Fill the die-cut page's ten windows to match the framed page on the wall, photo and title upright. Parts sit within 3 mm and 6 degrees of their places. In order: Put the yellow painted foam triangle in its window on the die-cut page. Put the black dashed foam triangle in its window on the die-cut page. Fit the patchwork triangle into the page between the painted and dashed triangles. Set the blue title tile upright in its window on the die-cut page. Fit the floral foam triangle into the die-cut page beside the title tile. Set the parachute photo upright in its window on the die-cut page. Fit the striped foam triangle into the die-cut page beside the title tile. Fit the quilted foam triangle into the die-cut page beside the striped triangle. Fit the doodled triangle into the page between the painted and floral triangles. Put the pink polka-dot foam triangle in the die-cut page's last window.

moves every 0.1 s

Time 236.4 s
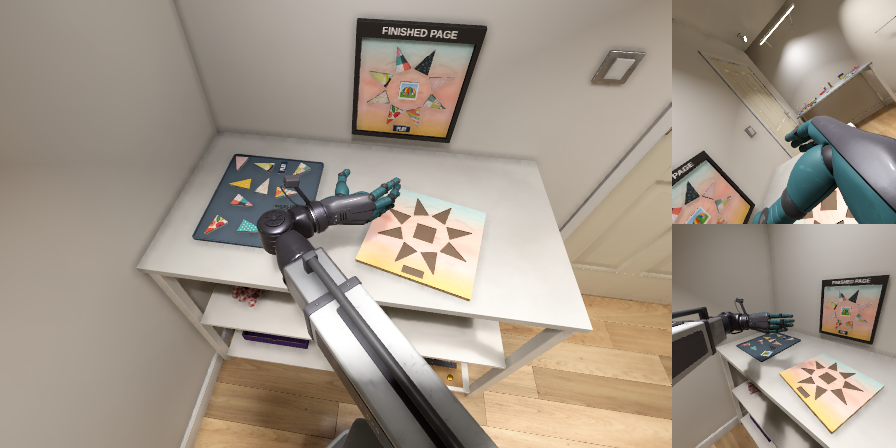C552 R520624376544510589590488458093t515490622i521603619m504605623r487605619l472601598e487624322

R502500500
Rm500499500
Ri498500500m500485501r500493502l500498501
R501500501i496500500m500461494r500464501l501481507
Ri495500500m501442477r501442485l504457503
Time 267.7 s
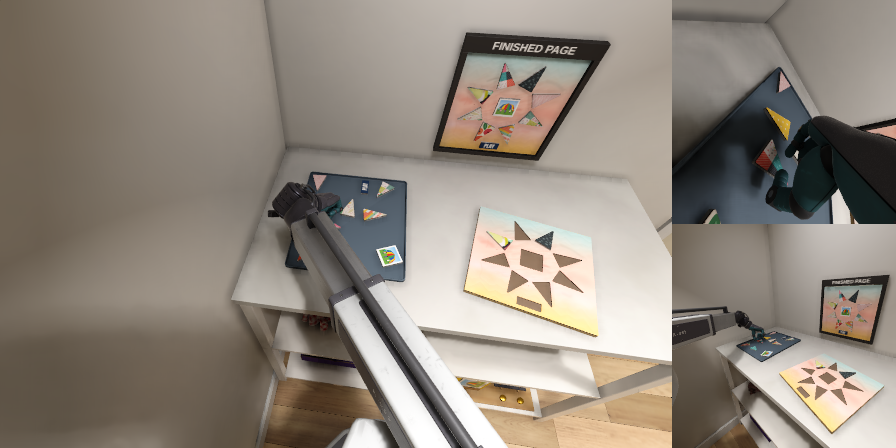C551 R495687399533594492525500597003t518531603i518566604m506533578r492530571l483530562e486636353

Rt500503499i500497499m501499496r500499496l501500497
R501498501t500498501i500499501m500504509r500502507l499502509
Rt500500501i500497501
Rt500502502i501497501
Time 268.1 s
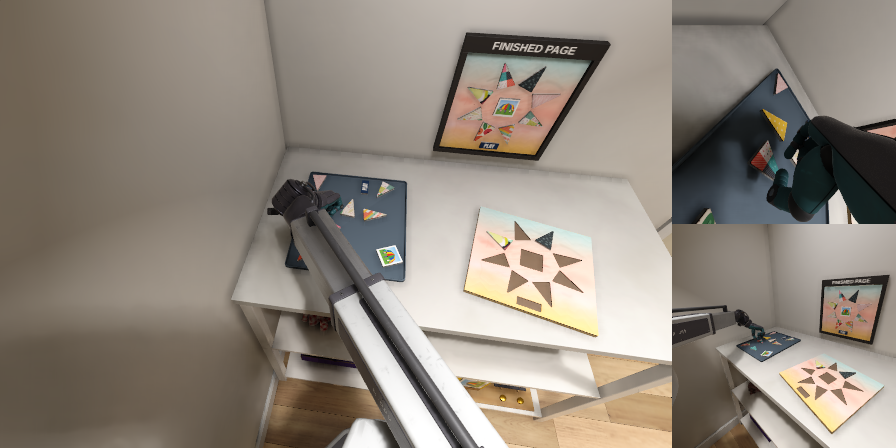C551 R495686399533594492525500597002t518532603i518563604m507536585r492531577l482531569e486635353

Ri501496500
Rt500504500i501495499
Rt500504500i500495499l500501501
Rt499500500i499503501
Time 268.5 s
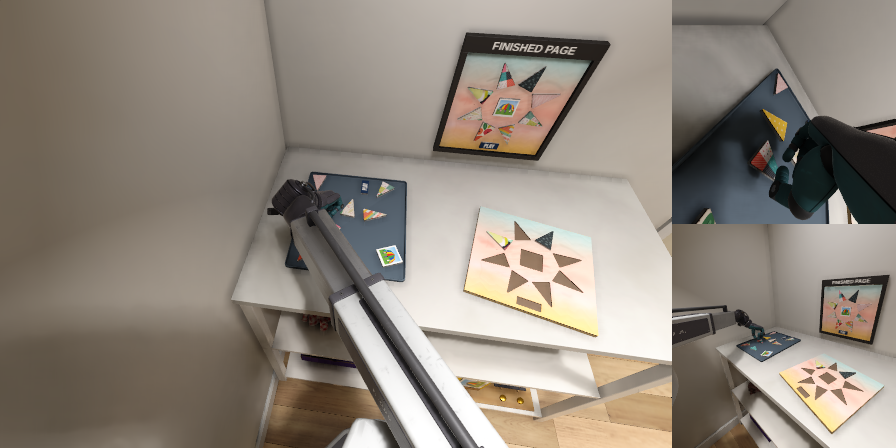C551 R495686399533594492525500597000t518536604i519557604m507537586r492532578l482532570e486635353

R502500500t500494500i499508501
R503500499t500489500i499511502
R503500498t500489501i499511500
R503500498t499489501i498511500
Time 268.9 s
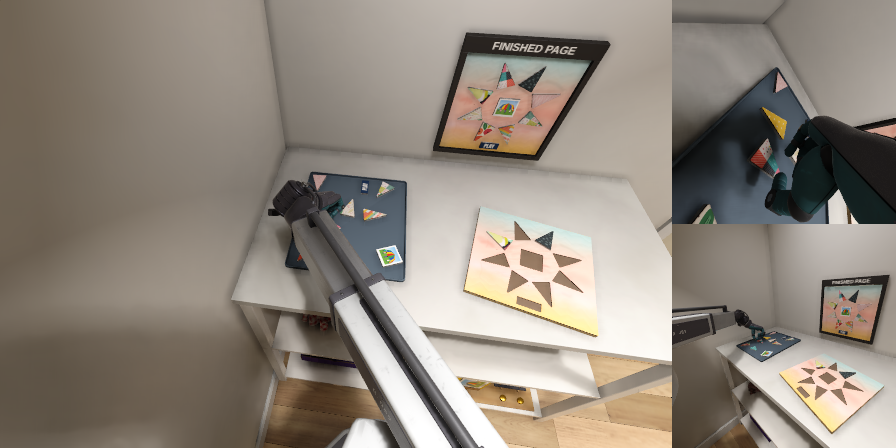C551 R495686398533594492525500597013t517526605i518570605m507537587r492532578l482532570e487635353

R503500498t499492502i498509500
R503500498
R503500498
R502501498500501500500t500499500i500501500
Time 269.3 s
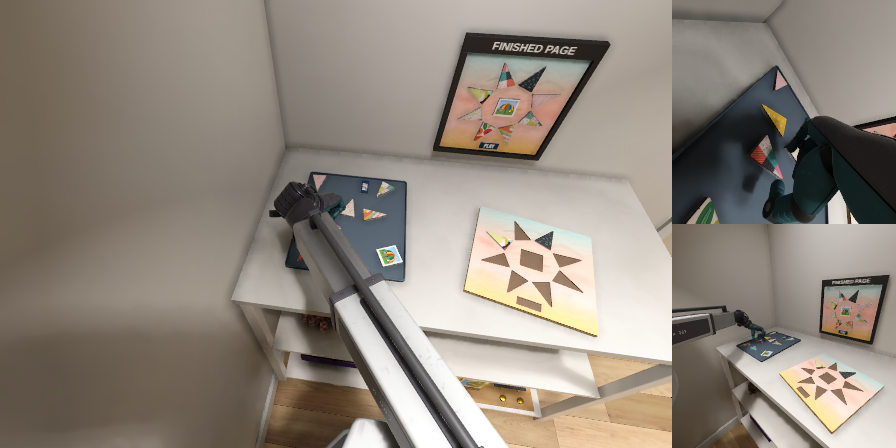C551 R496686397533594492525500597022t517519606i516577605m507537587r492532578l482532570e487635352

R502501499
R503500499
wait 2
R501500500
hold
R501500501
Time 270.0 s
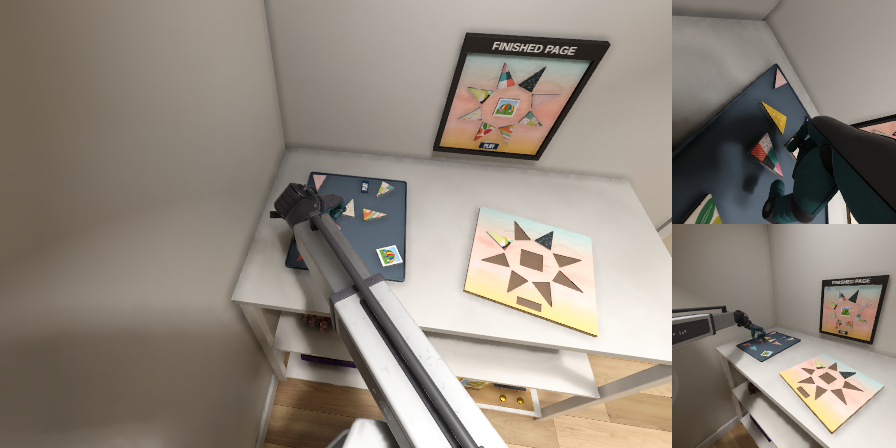C551 R497686397533594492526500597023t517519606i516577605m507537587r492532578l482532570e487635351

R496505506499497500500
R491511511499493500500
R492513509500494501500
R497512504t500501499i500499500
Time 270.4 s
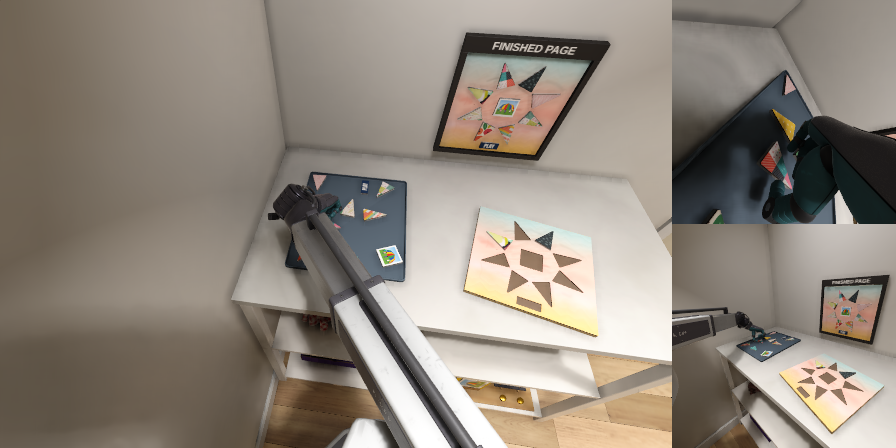C551 R494690400534594493519500598023t517519606i516577605m507537587r492532578l482532570e486638353

R501509501t500504498i500495500
R502507500t500504498
R501504500t501504499i501495500
Rt501505499i501495500
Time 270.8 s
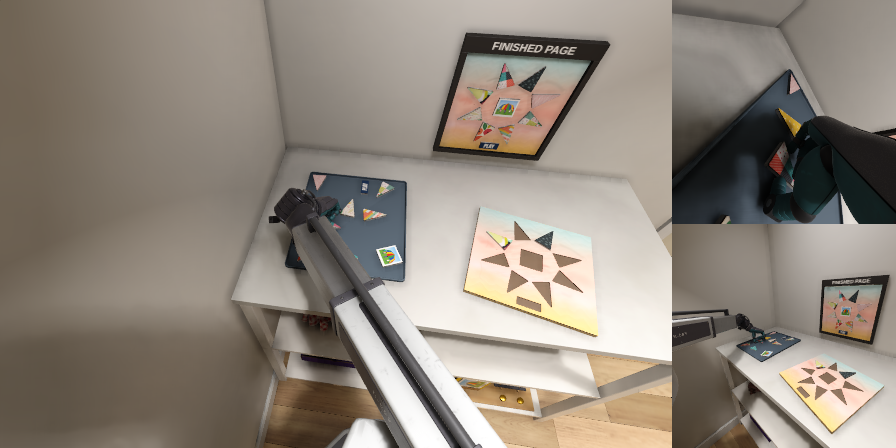C551 R493693401533594494519500598018t517523604i517574605m507537587r492532578l482532570e486641354

hold
Rt500503500i500495500
Rt500502500i501495500
R501502499t499499500i500498500
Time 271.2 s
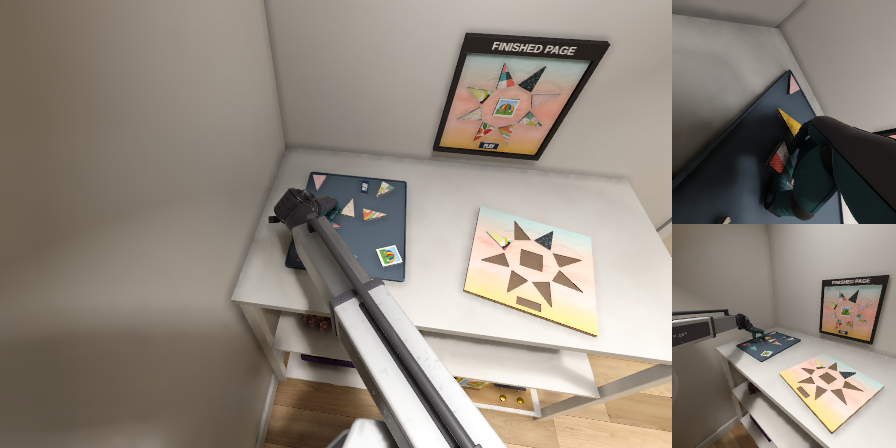C551 R493693401533594494519500598013t517526604i517572605m507537587r492532578l482532570e486641354

R501501499t500501499i501496499m500498497r500499496l501499497
R501500500t500503498i501495498m500498496l501499496
R502497500t501505498i501494498m500498496r500499496l502499496
R502494500m500498496r500499496l502499496
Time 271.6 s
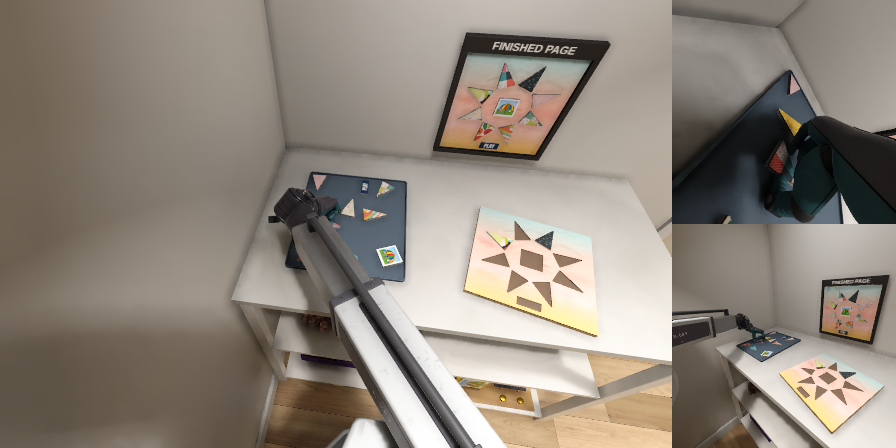C551 R493692400533594494519500598011t517526603i517570604m507535583r492531575l483531567e486640353

R501487500t501505499m500498496r500499496l502500496
R501480500i500496499m500499496r500499496l501499496
R501485500m500499496r500499496l501499496
R501494501t500505498m500499496r500499496l500499496
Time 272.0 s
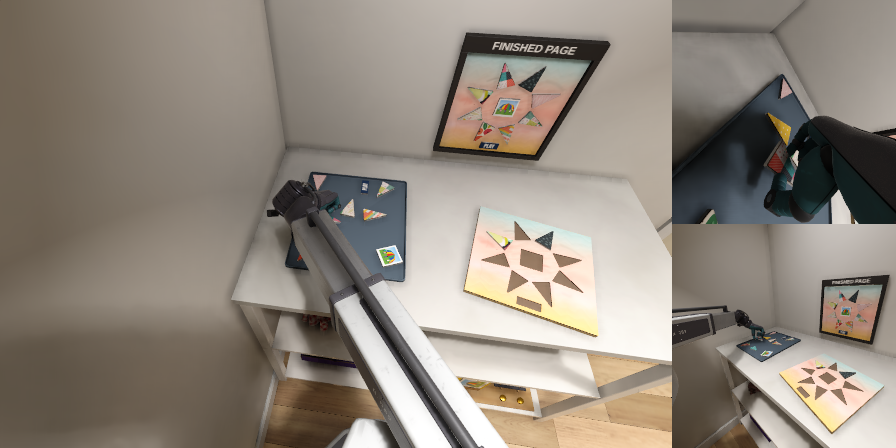C551 R493686400533594493519500598010t518526604i517570604m507533579r492530571l484531562e486635353

R501499501i501495499m500499496r500499496
Rt500505498m500499496r500499496
R502499500m500499496r500499496l500501499
R512494500503496504500
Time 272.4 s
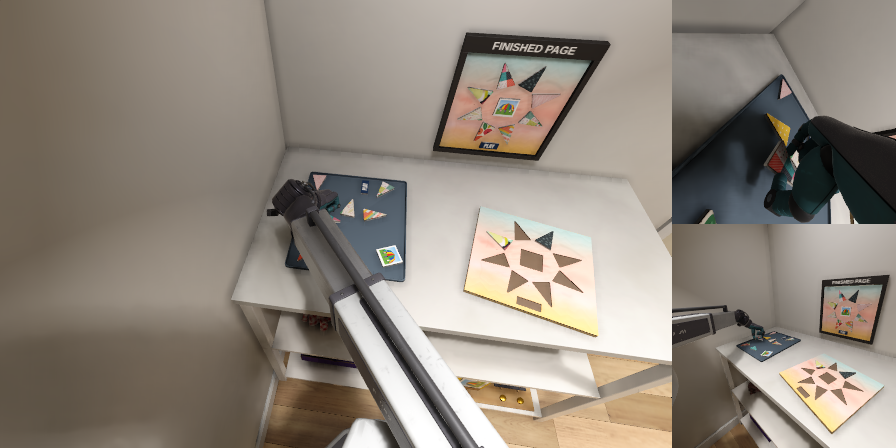C551 R493686400533594493519500598010t518527604i517570605m507532574r492529567l483530559e486635353

R526489499506490510500m500500497r500500497l500501499
R537491497509485513500
R542497497511483514500
R546500497512481513500m500501499r499501498
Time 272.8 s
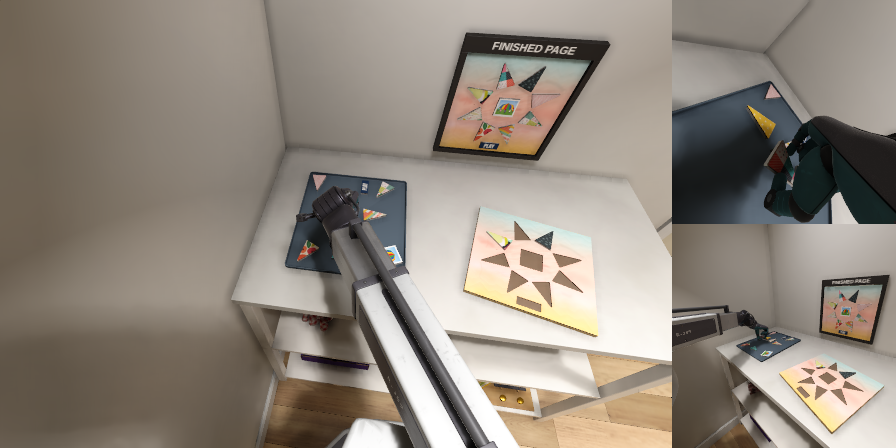C551 R506683400516598510499490599009t518526604i517570605m507532571r492528565l483531557e510633344

R549500497512480510500
R551500496511480507500
R552500497510481504500
R554500497508481499500
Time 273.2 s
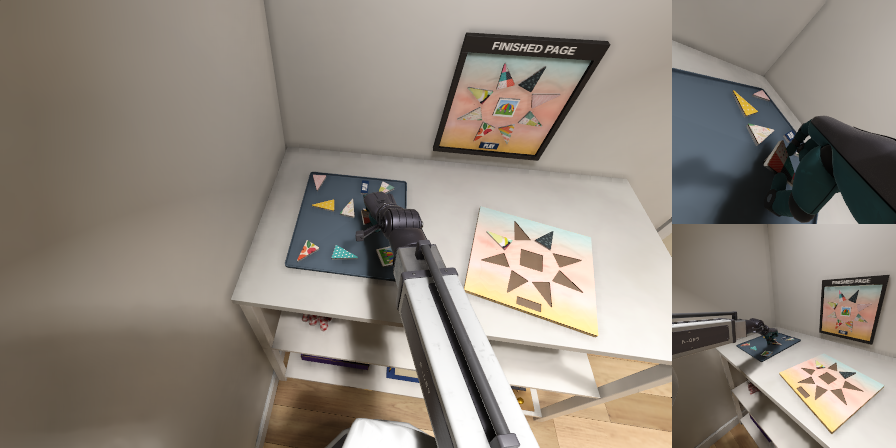C551 R527683399499596529472472592010t518526604i517570605m507533570r492529564l483531557e541638336

R557500497505479494500
R560500497502478491500
R560500497500478490500
R560499497499478489500
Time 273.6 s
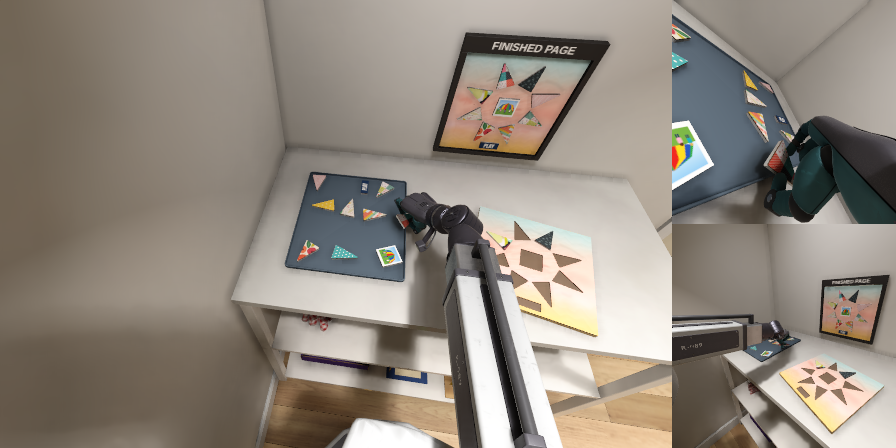C551 R553683398500594533442474577010t518526604i517570605m507533570r492529564l483531557e568638338

R560499497499478489500
R561500497499478489500
R561501497498478488500
R561500496497479488500
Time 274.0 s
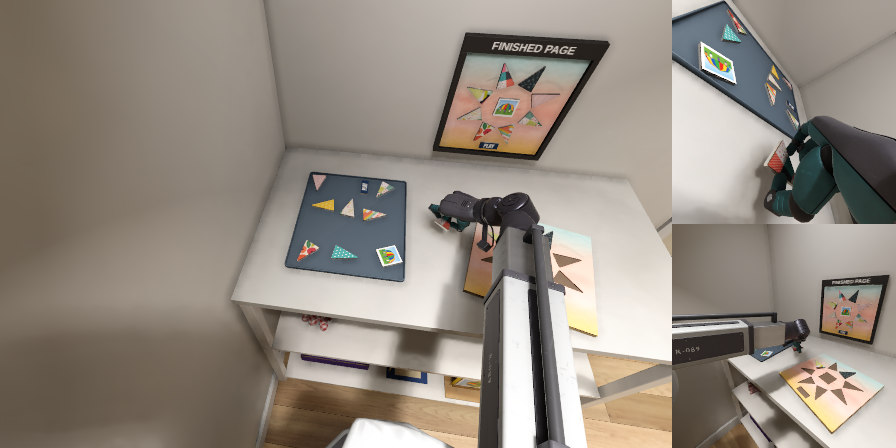C552 R578684396505594533420484557010t518526604i517570605m507533570r492529564l483531557e594636344

R561500496496479489500
R561500497496478490500
R561501497496477492500
R562501496497477495500
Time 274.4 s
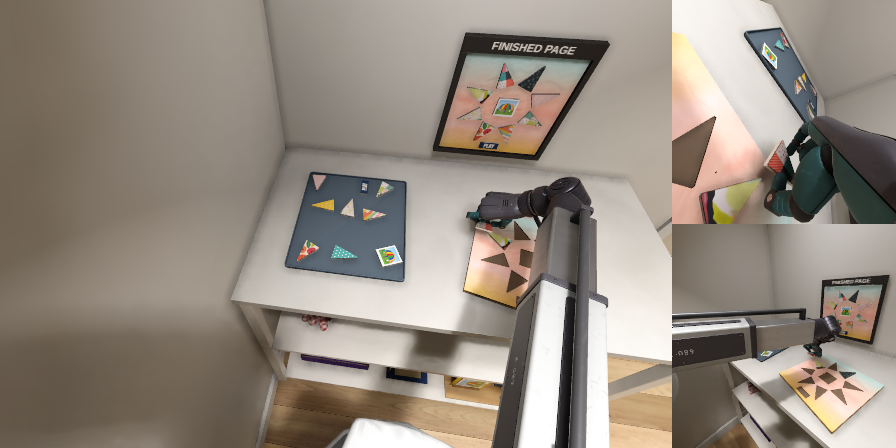C552 R608684393508594532403500523010t518526604i517570605m507533570r492529564l483531557e619633353

R562501497499477497500
R554505497501479499500
R541514498502484501500
R525516499501490501500
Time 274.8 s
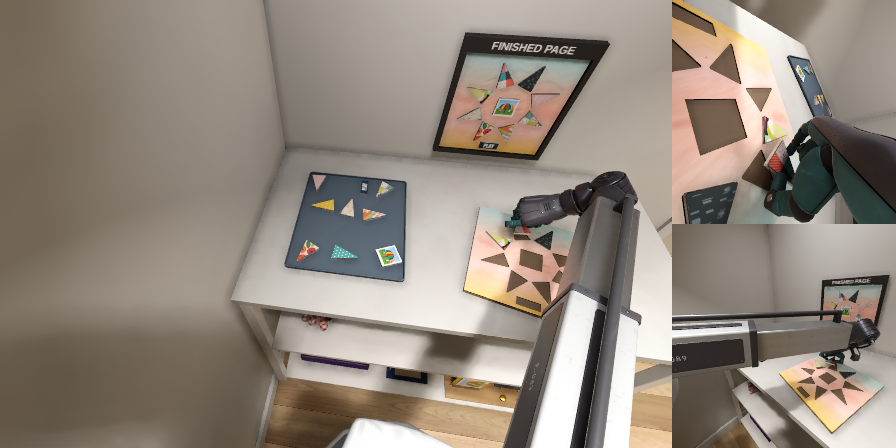C552 R631686392499593536400501493010t518526604i518570605m507533570r492529564l483531557e644636360

R510509500
hold
hold
hold
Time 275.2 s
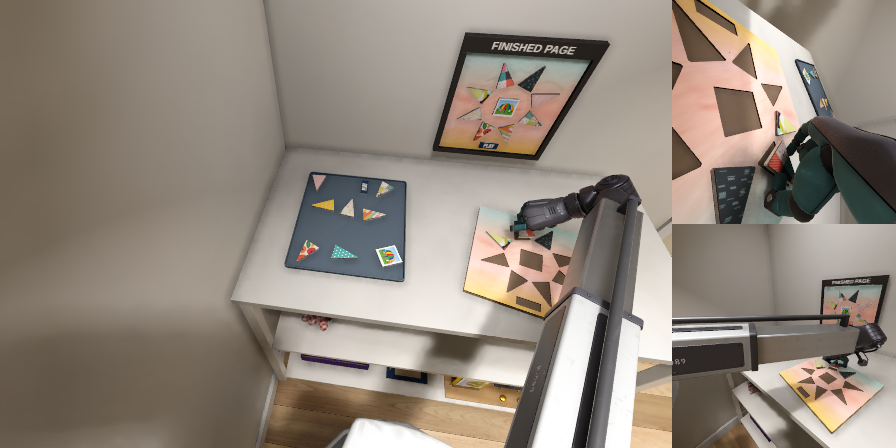C552 R633689391497593536401501490010t518526604i518570605m507533570r492529564l483531557e647638361

hold
R497501501
R495502502
R497504502
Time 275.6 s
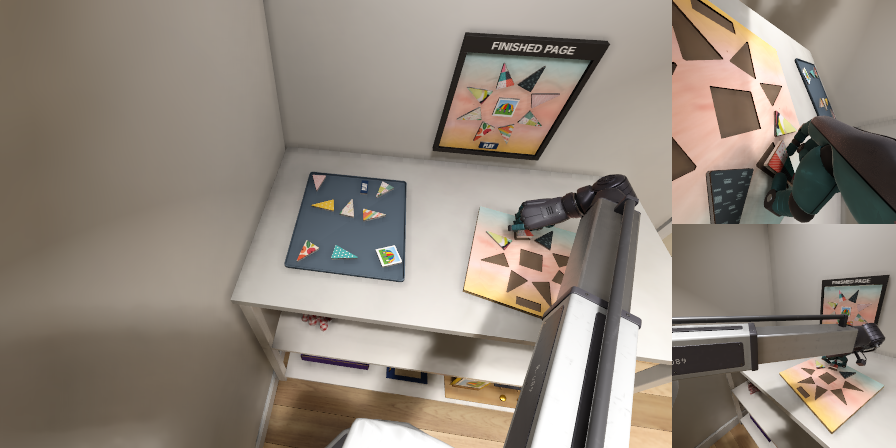C552 R632689392498594535401501490010t518526604i517570605m507533570r492529564l483531557e645638361

R499506501
R500505500
R501504500t500504499i500496499r500500499
Rt500501500i500499500
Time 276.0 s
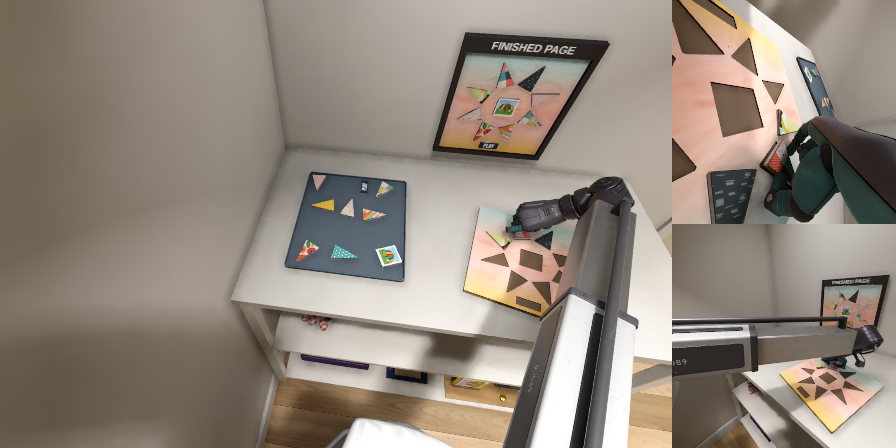C552 R632691392498594535401501490010t518526604i517570605m507533570r492529564l483531557e645640362

Rt500499500i500501500r499500500
Rr499500500
Rt500499500i500501500r500500499
Rt500499500i500501500r500500499
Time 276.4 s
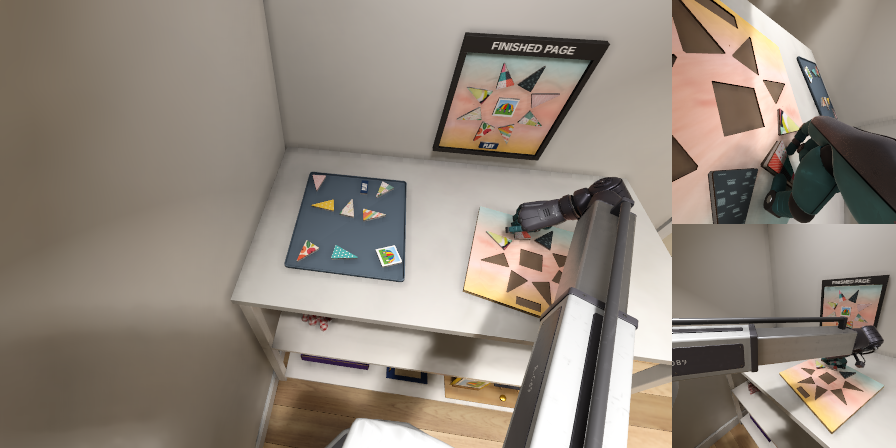C552 R632691392498594535401501490012t518525604i517571605m507533570r492529565l483531557e645640362

Rt500497501i500503500
Rm500500505r500500503l500500504
Rt499497500m500502509r500501507l500500505
Rm500502509r500501505l500501510
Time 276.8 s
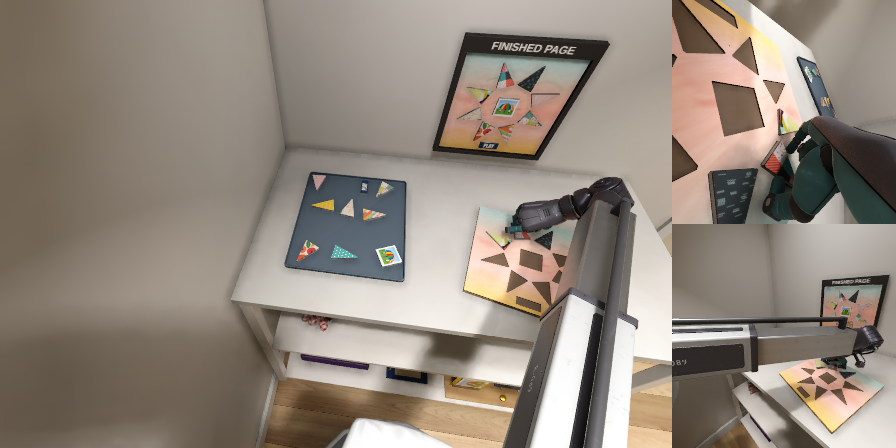C552 R632691392498594535401501490016t518523605i517574605m507533574r492529568l482531559e645640362

Rt499499500m500503509l500501505
R502500504m500502507r500501503
R505500507m499502506r499501503l500501502
R505500504m499501504l500501503
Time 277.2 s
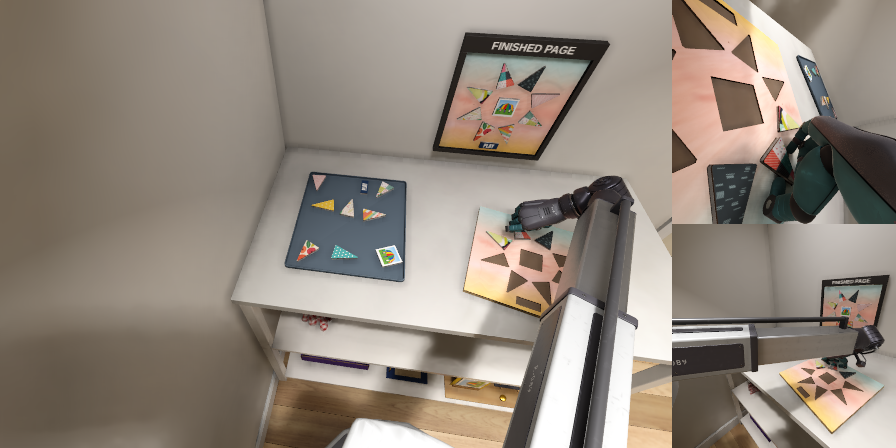C552 R633691394498594535401501490018t517522605i517574605m507536584r492530573l482532565e646640363

R504500499r500501503
R504499497r500501503l500501502
R504500498l500501502
R503500499r500500502l500500504
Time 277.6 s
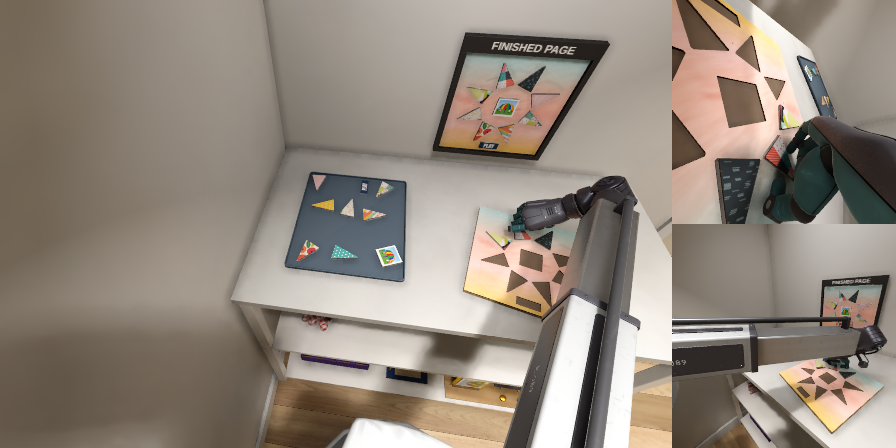C552 R634691393498594535401501490019t517522605i517574605m506536586r491532576l482533567e647640363

Ri499500500
R499497500
R498494502
R502489506
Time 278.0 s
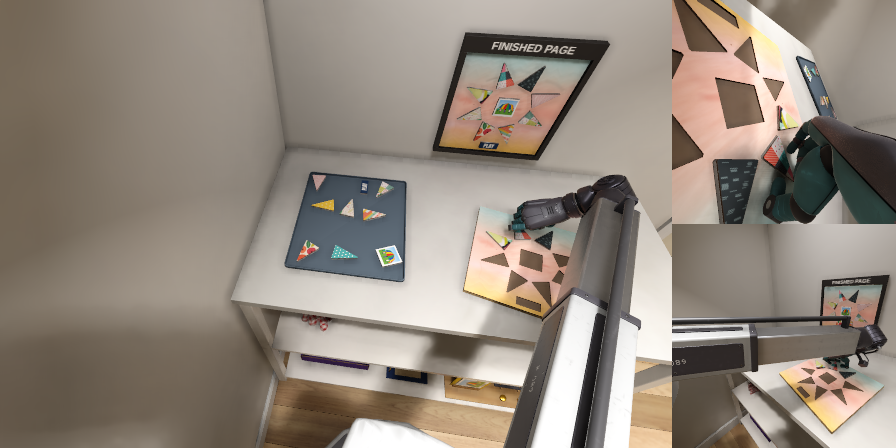C552 R634690393498594535401501490019t517522605i517575605m506536586r492531578l482532570e647639363

R505486508
R504491506
hold
hold
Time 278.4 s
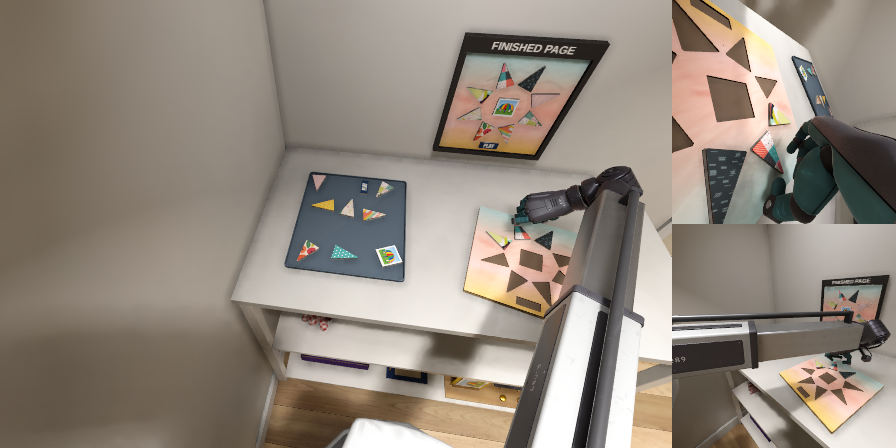C552 R635686396498594535401501490019t517522605i517575605m506536586r492531578l482532570e649636365

hold
R483493507500502497500t500501500i500499500
R463487516499504494500t500504499i500496499m500499499r500499498l501500499
R449490521499504493500t500501500i500499500m500500501r499500500l501500500
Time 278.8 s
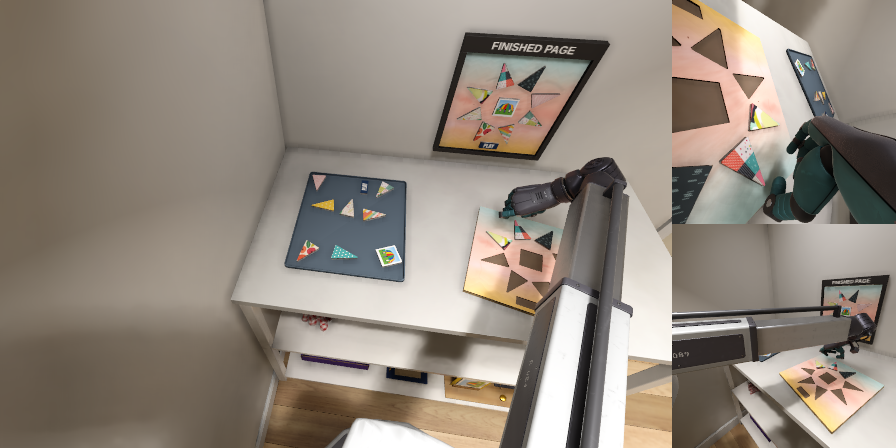C552 R625683400504594534400507494016t517523604i517573605m506536586r492531578l482532570e639632367

R442496523500504494500t500503499i500497499m500500499r500500498l501500499
R440499524500504497500t500499500i500500501m500501501r500500501l500500501
R441500524501504500500
R442500524502504503500i500501500
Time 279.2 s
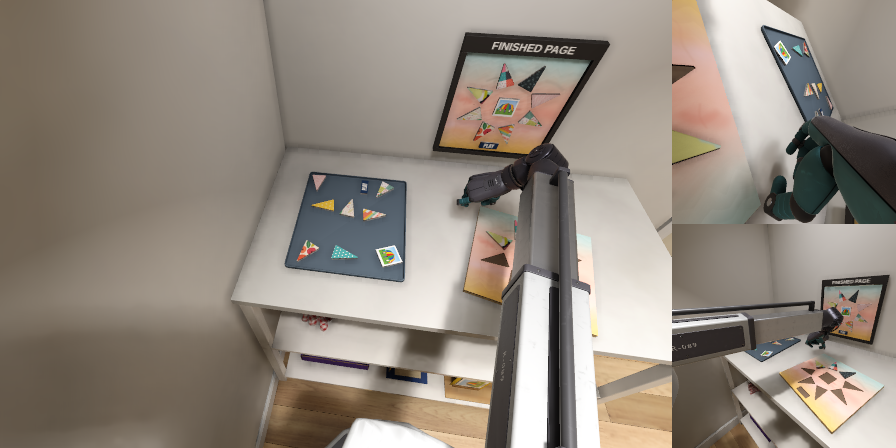C552 R602683410510594534401511499016t517524604i517573606m506536586r491531578l482532570e614630375

R442500524502503505500
R442500525502502506500r500500499
R442500524502503505500
R442500524502503505500
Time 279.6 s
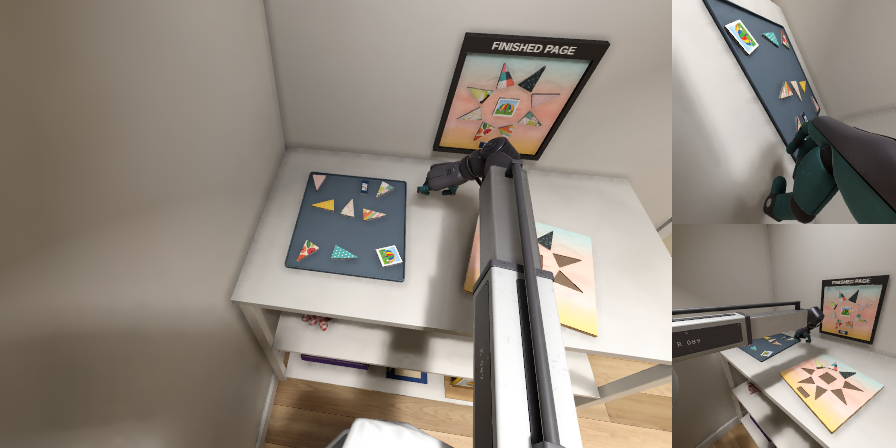C552 R573683422506593536400504505017t517523604i517573605m506536586r491531578l482532571e593632382

R442500524502503506500
R442500525502503505500
R442499524502503504500
R442499524501503502500
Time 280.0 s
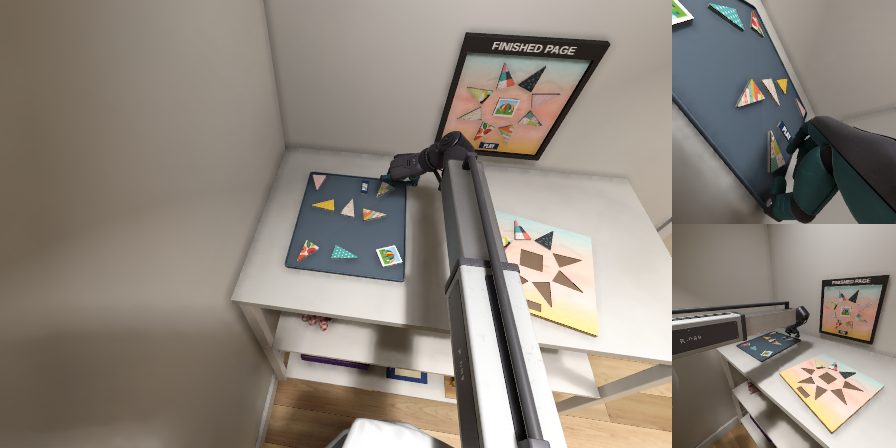C551 R547681432502593537400499507017t517523604i517573605m506536586r491531578l482532571e571632391

R444501524501503500500
R455509520501503499500
R469516513501503499500
R484511507
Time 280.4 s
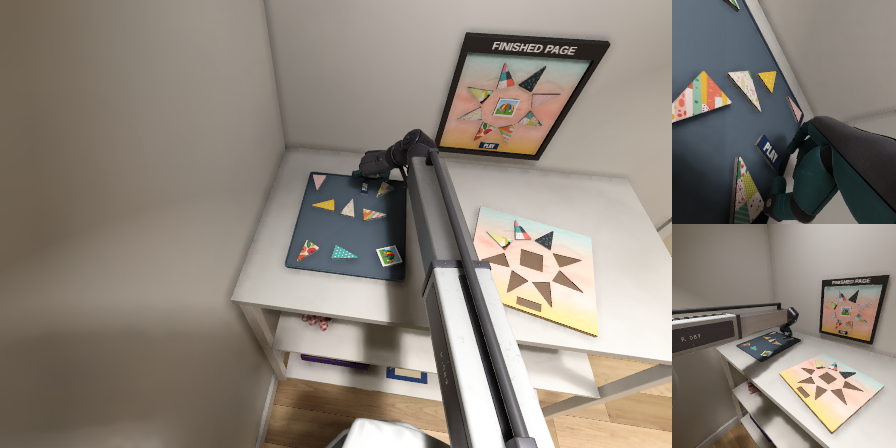C551 R526686441505593537401500512017t517523604i517573605m506536586r491531578l482532571e552635397

hold
hold
R502500500
R500501500
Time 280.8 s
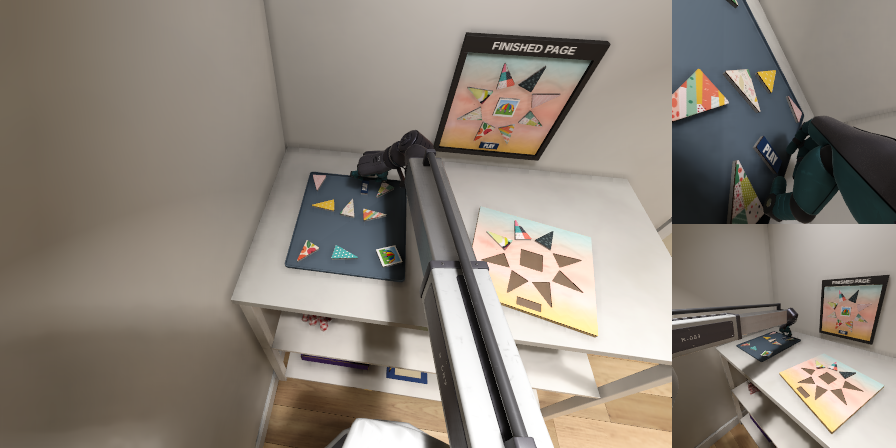C551 R526686441505593538401500512017t517523604i517573605m506536586r491531578l482532571e550636397

R494506497501500500500
R489511495
R492512496
R497511498t500502500i500498500
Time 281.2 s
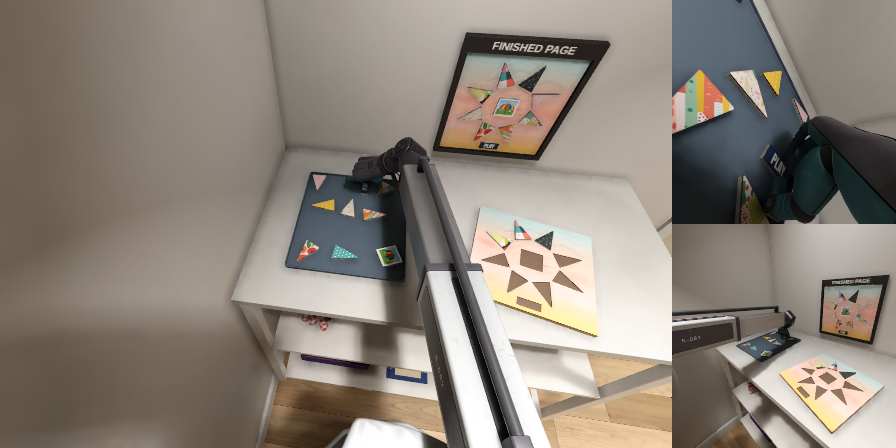C551 R522691440505592538401500513017t517523604i517573605m506536586r491531578l482532571e548640396

R500509500t501505500i501495500
R501507500
R502504500500501500500i500495500
R503503500
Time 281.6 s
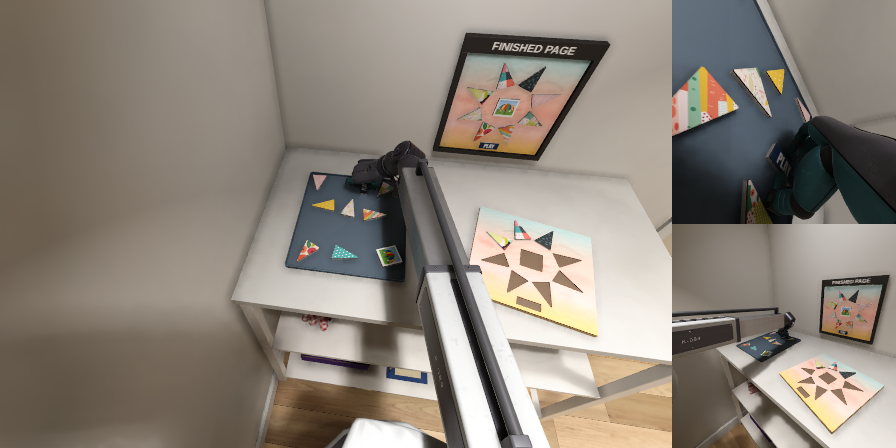C551 R522692440505592539401500513011t517527604i517571605m506536586r491531578l482532571e547642396

R504503500500500500500t500501499
R504503500t500502499i501496500
R504502500t500502500
Rt500502500i501496500
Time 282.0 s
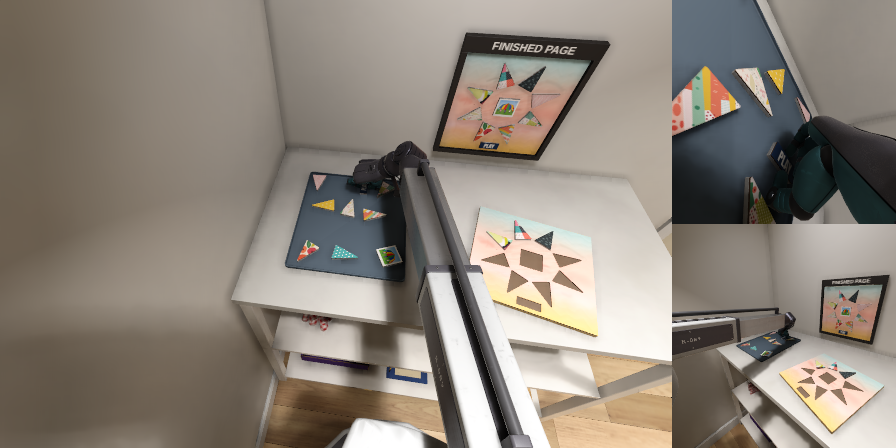C551 R523692440504592539401499513007t518530604i518567604m506536586r491531578l482532571e548642396

R502501501t500502500i500496500
R502500501t500503500
R502497500t500501500i500499500
R502493500t500500499i500499500m500500499r500500499l501500500
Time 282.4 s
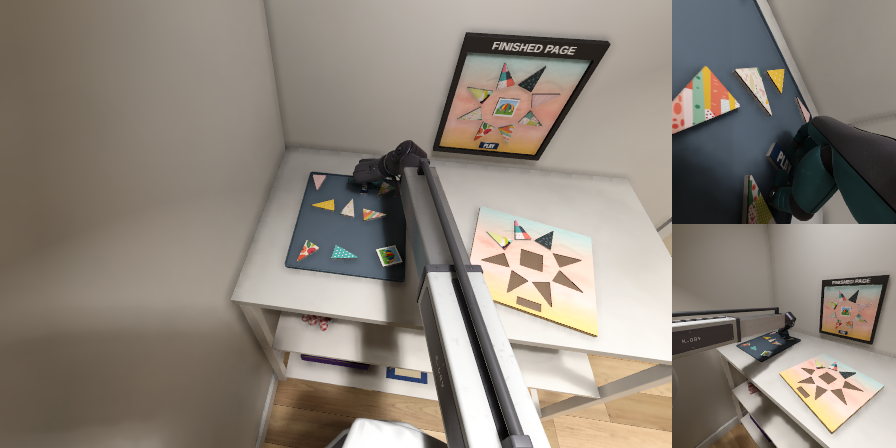C551 R523692440505592539401500513005t517531604i518566605m506536586r491531578l482532570e548641395

R501485500t501502498i501496498m501498496r500499496l501500497
R501480500t500501499i500498499l502499496
R501486500i500497499m500498496r500499496
Rt500502500i500498500m500498496r500499496l501499496
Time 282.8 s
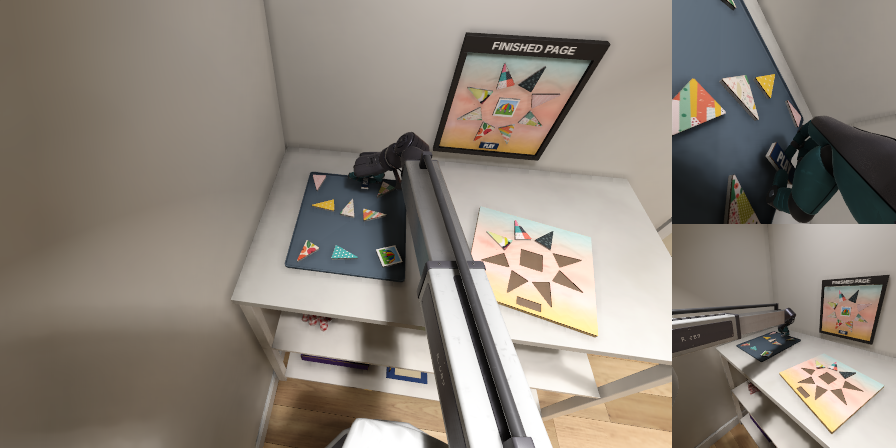C551 R523686440505592539401500513004t518531604i518565604m507534582r492530575l483531566e548636395

Rm500499496r500499496
hold
hold
Rt500503499i500497499r500500498 B496505500
B489513500
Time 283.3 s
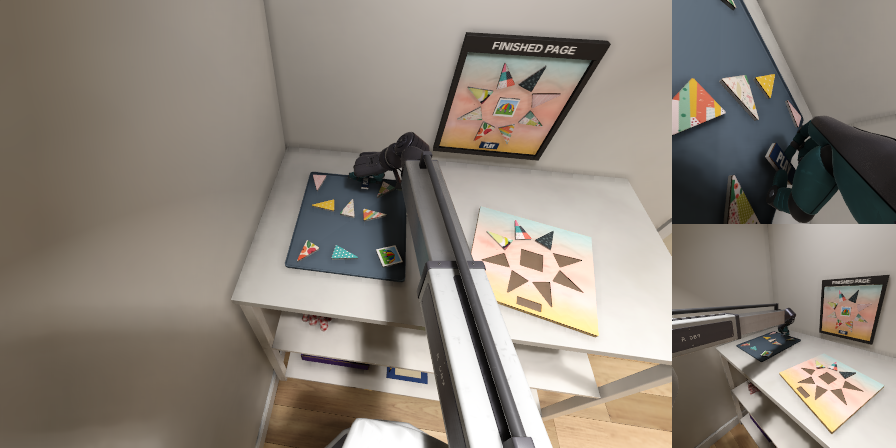C551 R522686440505592539401499513003t518531604i518564605m507534579r492529572l483531564e547636395

B482521500
B476527500
B472532500
R500499499 B470534499
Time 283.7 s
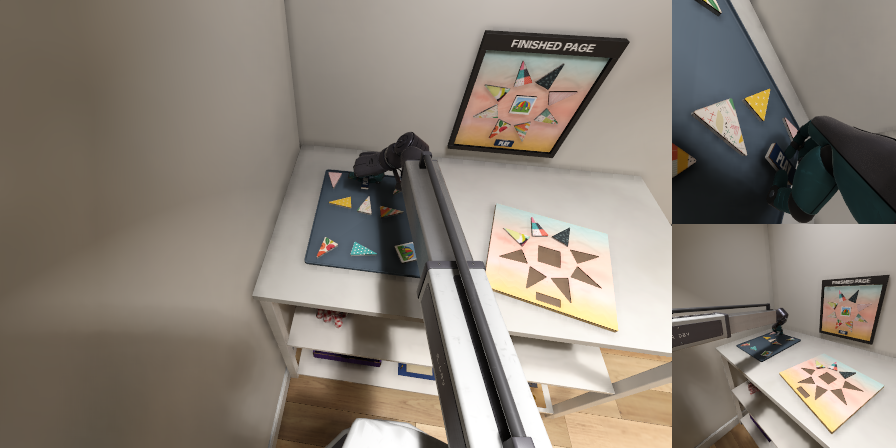C552 R527685439506592538401500516003t517531604i518564605m507534579r492529571l483531564e548635394

B471534499
B473532500
B476527500
B482521500
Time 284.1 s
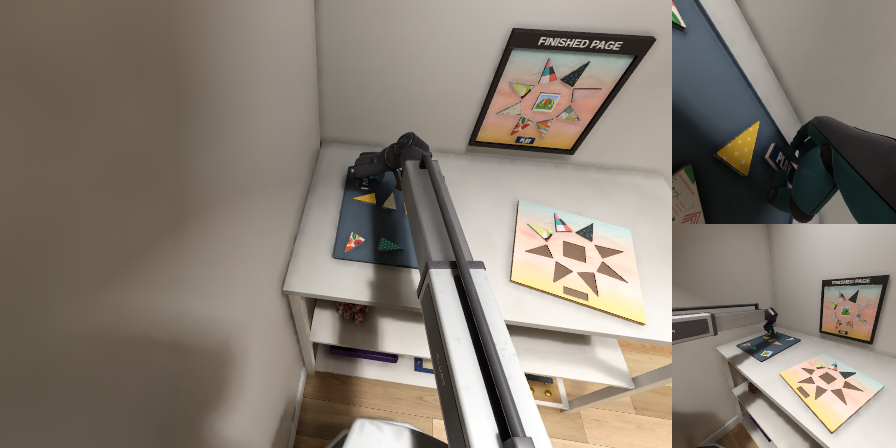C552 R524687438505592539401500514003t517531604i518564605m507534579r492529571l483531563e550637394

B489513500
hold
hold
hold
